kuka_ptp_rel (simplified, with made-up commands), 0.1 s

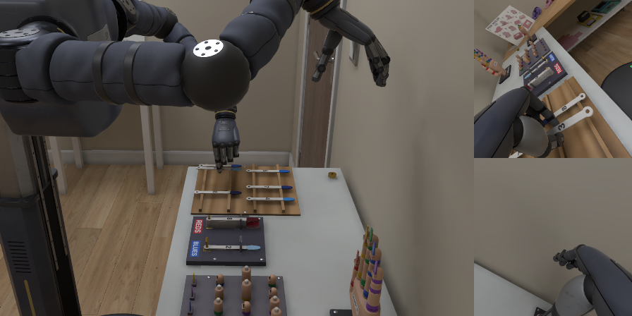R joints 93 21 -70 90 -122 95 -119, 608 -50 425, 0 0 -100, 100 0 0, 96, tips 15 -12 123, 21 106 124, 4 106 125, -13 107 122, -28 104 102. L joints 33 76 -72 113 108 -39 -75, 330 249 62, 1 -8 -100, -5 100 -8, 2, tips 15 -33 125, 16 -57 125, 7 -44 72, -10 -40 64, -21 -39 58. Torso joints 770. Camera 449 -951 699, -5 89 -45, 100 6 0

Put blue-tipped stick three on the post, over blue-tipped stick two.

L: PTP_REL {A1 2.86, A2 -2.28, A3 -2.31, A4 1.42, A5 -4.57, A6 0.69, A7 6.07}
L: GRIP(0.2)
